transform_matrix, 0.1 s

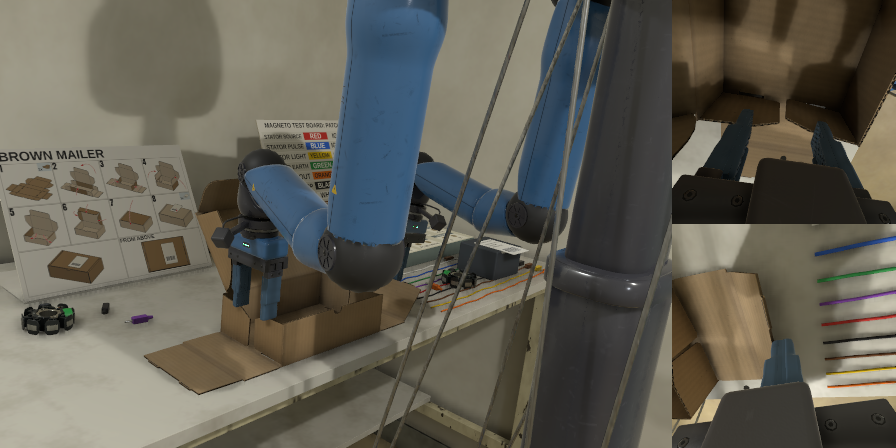R 408 -262 66, 0 15 -99, 3 -99 -15, 0. L 394 119 80, 0 0 -100, -100 -3 0, 61. Base. Camera -376 738 467, 68 -70 -23, -70 -71 9
right matrix: 0.999 0.032 0.001 0.408 0.031 -0.988 0.154 -0.262 0.006 -0.153 -0.988 0.066; gripper: 0.000
left matrix: 0.031 -1.000 0.000 0.394 -1.000 -0.031 0.003 0.119 -0.003 0.000 -1.000 0.080; gripper: 0.061
base: 0.000 0.000 0.000

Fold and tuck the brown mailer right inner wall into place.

right matrix: 1.000 0.029 -0.011 0.409 0.031 -0.937 0.347 -0.246 0.000 -0.347 -0.938 0.067
left matrix: 0.033 -0.999 0.002 0.394 -0.999 -0.033 -0.001 0.120 0.001 -0.002 -1.000 0.064; gripper: 0.062
